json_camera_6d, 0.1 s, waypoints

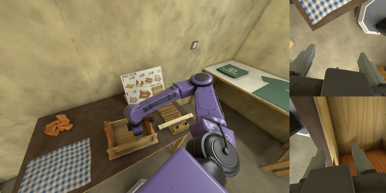R -48 226 597, 0 72 69, -32 -65 68, 58. L -488 381 219, 0 72 69, 98 15 -15, 94. Base. Head -38 44. Camera 725, 0 -72 -69
{"right": {"position": [-0.048, 0.226, 0.597], "rotation": [-0.946, 0.223, -0.234, -0.323, -0.655, 0.683], "gripper": 0.058}, "left": {"position": [-0.488, 0.381, 0.219], "rotation": [0.210, -0.678, 0.704, 0.978, 0.148, -0.149], "gripper": 0.094}, "base": [0.000, 0.000, 0.000], "head": [-0.661, 0.768]}

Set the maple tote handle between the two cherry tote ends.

{"right": {"position": [-0.002, 0.143, 0.578], "rotation": [-0.947, 0.222, -0.234, -0.322, -0.654, 0.684], "gripper": 0.059}, "left": {"position": [-0.488, 0.381, 0.218], "rotation": [0.212, -0.685, 0.698, 0.977, 0.141, -0.158], "gripper": 0.094}, "base": [0.000, 0.000, 0.001], "head": [-0.657, 0.771]}
